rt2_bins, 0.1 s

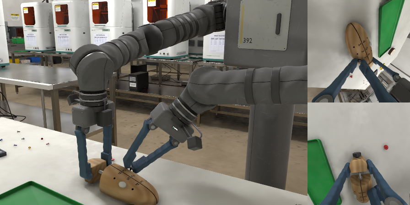R 682 -55 833, 1 -1 -100, -95 -31 -1, 52. L 620 15 850, 52 -43 -74, 76 -17 63, 10. Camera 975 562 1160, -59 -77 -24, -79 61 0

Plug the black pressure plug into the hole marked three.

0 128 128 128 128 128 128 168 128 128 127 127 128 130 255
